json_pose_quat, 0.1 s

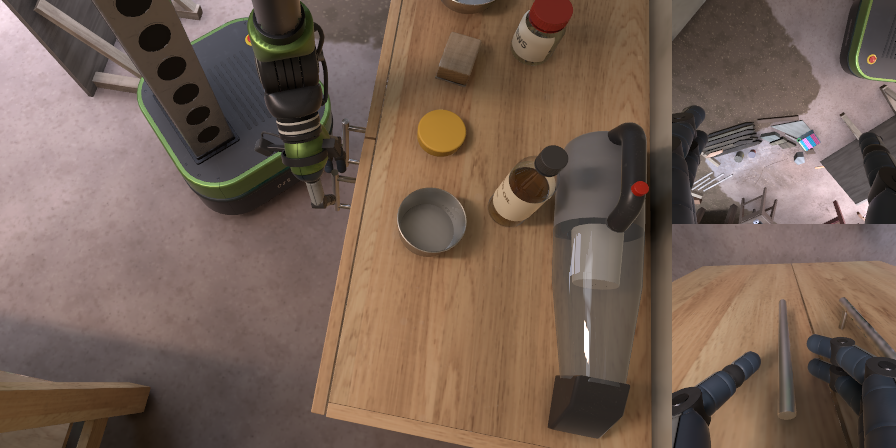R -9 -553 716, 21 -18 -96, 66 75 0, 40, tips 0 -29 145, 12 28 147, -12 28 147. L 599 220 945, 0 0 -100, -100 0 0, 126, tips 0 75 145, 12 -74 147, -12 -74 147. Camera -167 -829 1460, 16 27 -95, 83 -56 -2
{"right": {"position": [-0.009, -0.553, 0.716], "rotation": [0.129, 0.349, 0.927, -0.049], "gripper": 0.040, "thumb": [0.000, -0.029, 0.145], "index": [0.012, 0.028, 0.147], "middle": [-0.012, 0.028, 0.147]}, "left": {"position": [0.599, 0.220, 0.945], "rotation": [0.000, -0.707, 0.707, 0.002], "gripper": 0.126, "thumb": [0.000, 0.075, 0.145], "index": [0.012, -0.074, 0.147], "middle": [-0.012, -0.074, 0.147]}}

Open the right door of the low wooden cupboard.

{"right": {"position": [-0.007, -0.556, 0.714], "rotation": [0.129, 0.349, 0.927, -0.050]}, "left": {"rotation": [0.000, -0.707, 0.707, 0.001]}}
